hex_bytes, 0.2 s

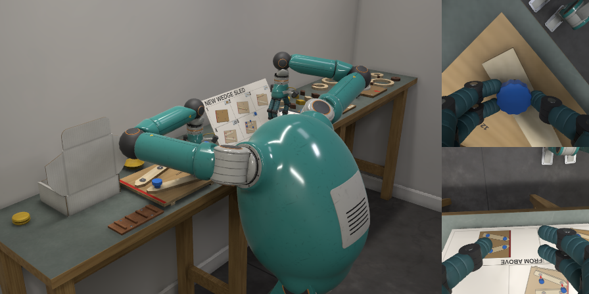R 236 697 1902, 0 100 0, -65 0 -76, 49, tips 0 -34 146, 12 32 147, -12 32 147. L -93 802 1645, 1 100 0, 6 0 -100, 28, tips 0 23 145, 12 -22 146, -12 -22 146. Base. Camera 865, 0 40 92, 100 0 0

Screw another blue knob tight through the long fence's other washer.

8008008008008008009C28008008008008008008008008007F27F77FF7FC7FDD41E5380082780D8008008008007EC808800800800
